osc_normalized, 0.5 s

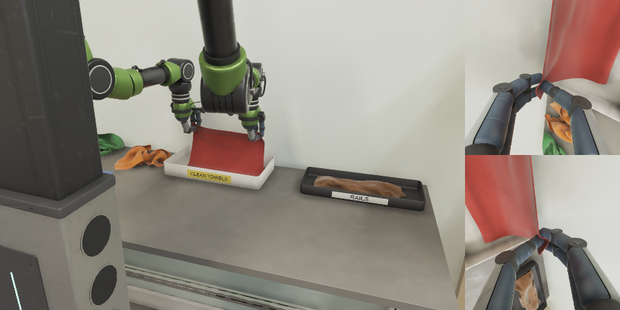R 679 -122 147, 65 0 -76, 76 -1 65, 0, tips 0 -6 146, 12 4 147, -12 6 147. L 679 116 147, 64 0 -76, -76 0 -64, 0, tips 0 4 143, 12 -7 145, -12 -5 145. Base. Camera -507 -501 566, 86 34 -37, 37 -93 0

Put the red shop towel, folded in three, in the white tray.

[0.098, -0.001, -0.089, 0.005, 0.037, -0.001, 1.00, 0.000, 0.000, 0.000, 0.000, 0.000, 0.000, 0.000, 0.000, 0.000, 0.096, -0.001, -0.085, -0.001, 0.034, 0.000, 1.00, 0.000, 0.000, 0.000, 0.000, 0.000, 0.000, 0.000, 0.000, 0.000, 0.000, 0.000, 0.000]
